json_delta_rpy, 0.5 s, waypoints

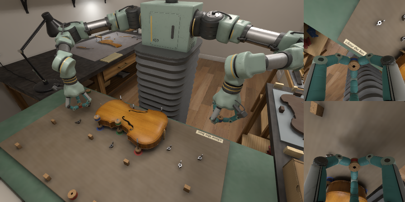R 505 -277 881, 1 0 -100, -100 3 -1, 20, tips 0 -18 131, 16 9 131, -16 9 131. L 337 374 952, 0 0 -100, 91 -40 0, 20, tips 0 18 131, 16 -10 131, -15 -10 132. Base. Camera 845 346 1392, -68 -38 -62, -49 87 0

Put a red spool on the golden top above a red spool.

{"right": {"position": {"x": -48.7, "y": 115.0, "z": 71.1}, "rotation": {"roll": 0.1, "pitch": 0.4, "yaw": 15.8}, "grip": 0.04, "thumb": {"thumb_x": 0.0, "thumb_y": 4.1, "thumb_z": -2.6}, "index": {"index_x": -6.5, "index_y": -3.8, "index_z": -4.1}, "middle": {"middle_x": 6.6, "middle_y": -3.7, "middle_z": -4.0}}, "left": {"position": {"x": -0.2, "y": 0.1, "z": 0.0}, "rotation": {"roll": -0.1, "pitch": 0.0, "yaw": 0.0}, "grip": 0.04, "thumb": {"thumb_x": 0.0, "thumb_y": -4.3, "thumb_z": -1.9}, "index": {"index_x": -8.2, "index_y": 4.8, "index_z": -5.0}, "middle": {"middle_x": 8.3, "middle_y": 3.6, "middle_z": -5.0}}, "base": {"forward": -0.1, "left": -0.1, "turn_left": 0.0}}
